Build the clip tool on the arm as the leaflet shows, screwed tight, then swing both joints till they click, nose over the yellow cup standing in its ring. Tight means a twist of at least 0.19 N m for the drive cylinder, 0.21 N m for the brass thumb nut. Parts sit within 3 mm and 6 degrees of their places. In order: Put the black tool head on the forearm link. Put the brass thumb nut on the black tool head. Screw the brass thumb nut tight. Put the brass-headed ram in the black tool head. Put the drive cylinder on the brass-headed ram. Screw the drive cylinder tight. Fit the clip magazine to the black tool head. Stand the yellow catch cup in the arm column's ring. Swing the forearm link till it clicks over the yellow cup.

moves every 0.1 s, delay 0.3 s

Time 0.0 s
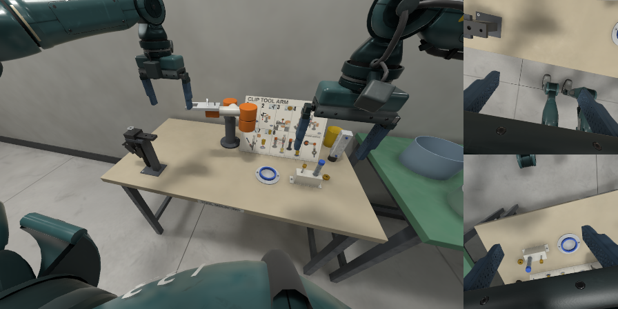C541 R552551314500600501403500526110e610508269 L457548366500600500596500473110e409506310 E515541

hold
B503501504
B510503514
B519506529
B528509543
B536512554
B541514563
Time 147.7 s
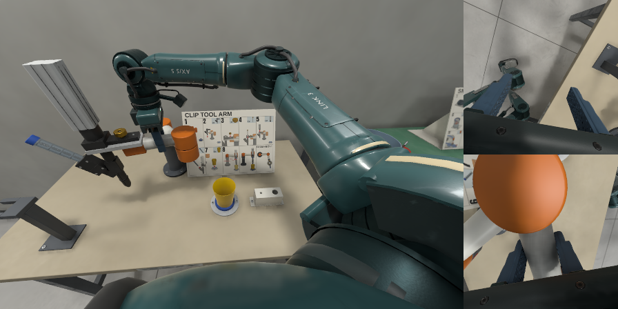C541 R450573348500600500535500406038e524521339 L378570245500600500476500597078e380530172 E466541

R516500505500484500500
R517500506500483500500
R517500506500482500500
R517500507500482500500
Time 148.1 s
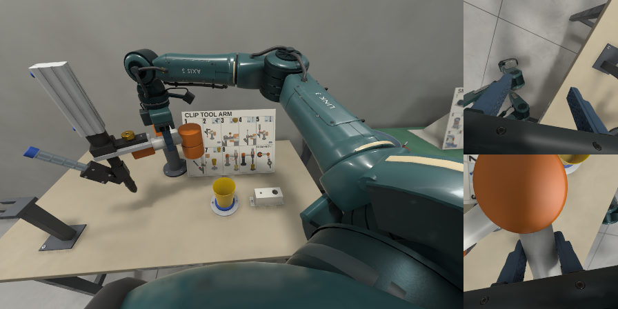C541 R456573350500600500552500415038e530522341 L378570245500600500476500597078e380530172 E466541

R518500509500483500500
R518500510500483500500
R517500511500482500500
R517500511500482500500
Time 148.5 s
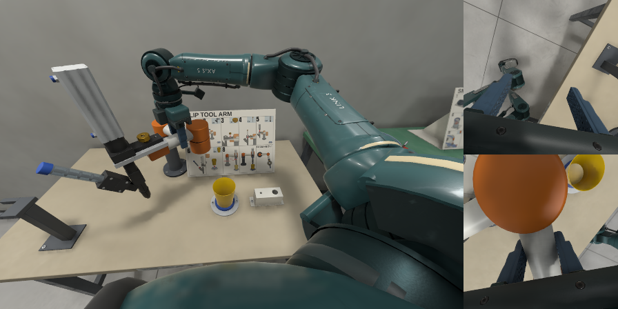C541 R463573353500600500573500432038e538523342 L378570245500600500476500597078e380530172 E466541

R516500512500482500500
R516500513500483500500
R516500514500483500500
R515500515500482500500
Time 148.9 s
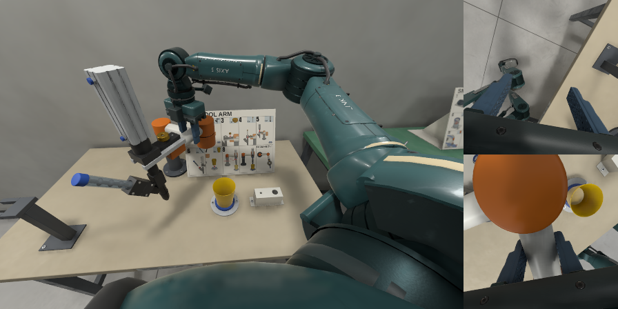C541 R471573358500600500589500455038e544524343 L378570245500600500476500597078e380530172 E466541

R515500516500482500500
R514500517501483500500
R513500517501483501500
R511500517500484500500
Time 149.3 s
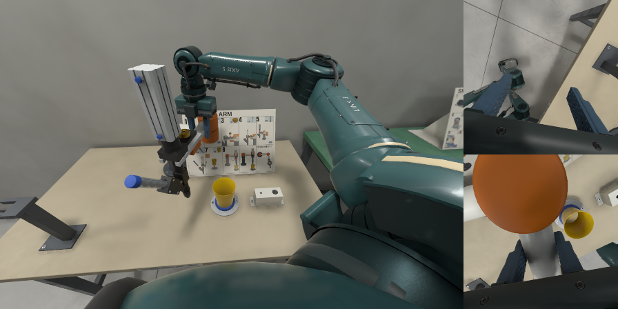C541 R478573364500600499598500481038e549526343 L378570245500600500476500597078e380530172 E466541

R510500516500486500500
R508500514500488500500
R506500512500490501500
R505500511500492501500
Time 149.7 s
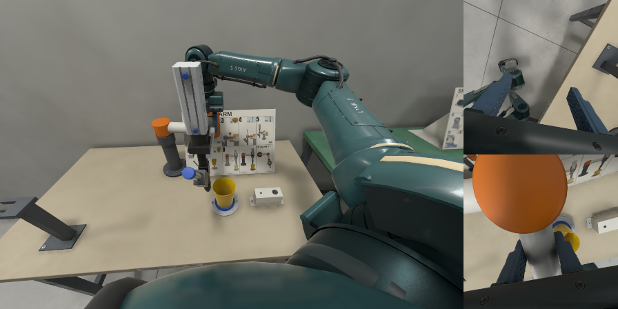C541 R483573371500600500600500506038e552527343 L378570245500600500476500597078e380530172 E466541

R503500509500494501500e500497500
R502500507500496500500
R501500505500498500500
hold
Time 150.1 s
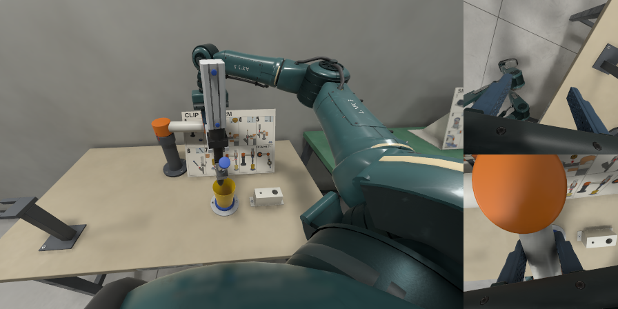C541 R486573376500600500598500521038e552527343 L378570245500600500476500597078e380530172 E466541

R500500501501500500527
hold
hold
hold
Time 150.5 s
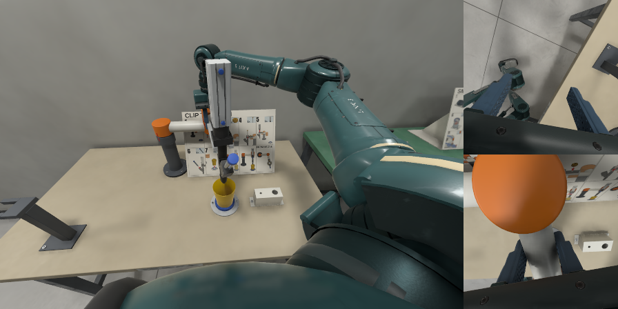C541 R486573377500600500597500524039e552527343 L378570245500600500476500597078e380530172 E466541

hold
hold
hold
hold
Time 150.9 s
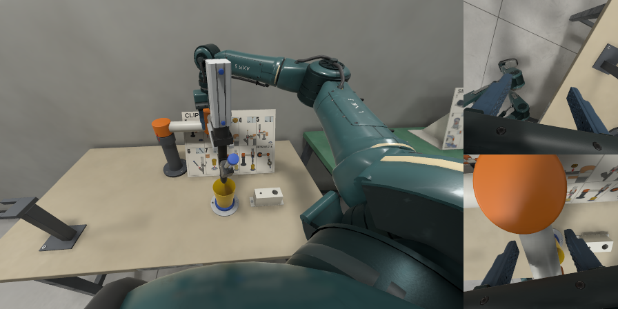C541 R486573377500600500597500524065e552527343 L378570245500600500476500597078e380530172 E466541

R501485500
R503470499
R508459495500500501500
R515456491
R528462486
R539470481499500500500
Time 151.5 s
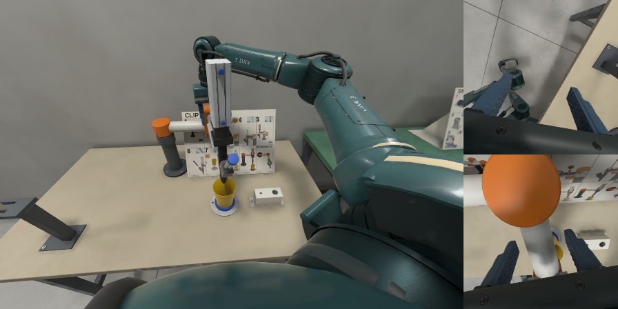C541 R488562377500600500597500524065e553522342 L378570245500600500476500597078e380530172 E466541

R541476483e538490488
R537480486e533488487
R530485487e527491488
R523490489e520493490
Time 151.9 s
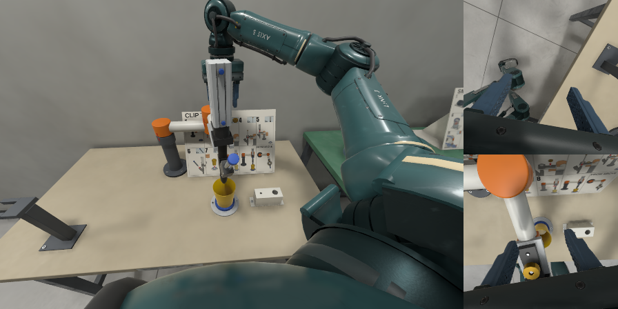C541 R500549370499600500597501524065e567518339 L378570245500600500476500597078e380531172 E466541

R513495494500500499500
hold
hold
hold
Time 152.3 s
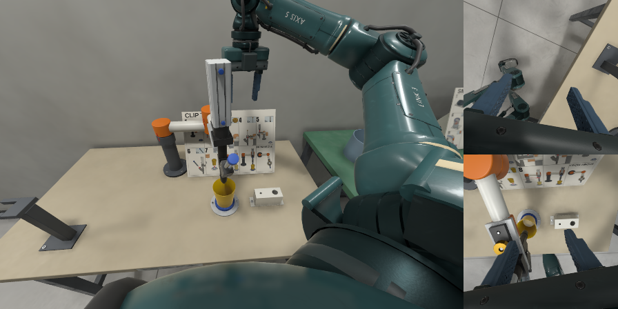C541 R512543365499600500597501523065e576515334 L378570245500600500476500597078e380530172 E466541

hold
hold
hold
hold
R500500499
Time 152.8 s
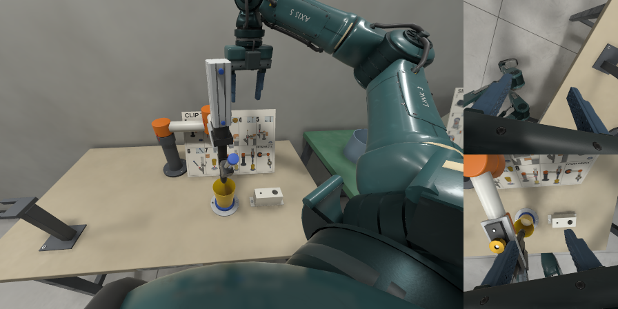C541 R512543365500600500597500523065e576515334 L378570245500600500476500597078e380530172 E466541

hold
R500500500
hold
hold
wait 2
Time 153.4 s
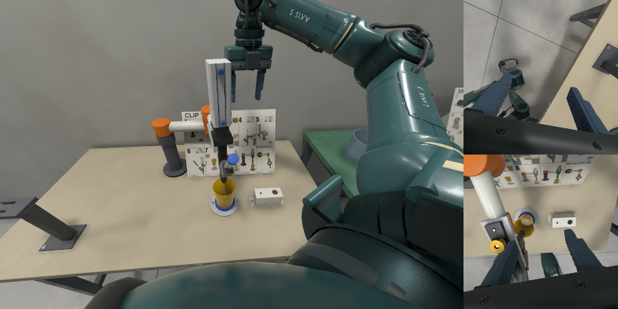C541 R512543365500600500597500524065e576515334 L378570245500600500476500597078e380530172 E466541

hold
hold
hold
hold
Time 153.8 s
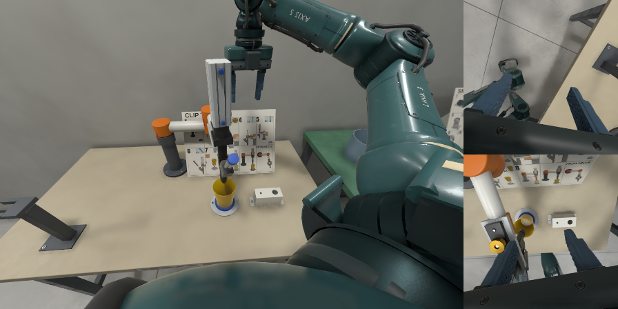C541 R512543365500600500597500523065e576515334 L378570245500600500476500597078e380530172 E466541

done
